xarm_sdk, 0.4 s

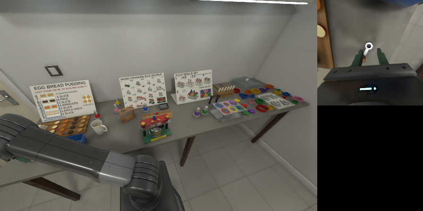R 385 644 53, 0 0 -100, -95 -31 0, 41. Base. Camera -87 -19 685, 74 -21 -64, -27 -96 0
arm.set_servo_cartesian([385.0, 644.2, 53.0, 179.8, 0.1, -71.6])
arm.set_gripper_position(320)
base.move(0.0, 0.0, 0.0)

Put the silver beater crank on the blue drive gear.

arm.set_servo_cartesian([390.3, 639.9, 18.5, 179.8, 0.1, -71.7])
base.move(0.0, 0.1, 0.0)
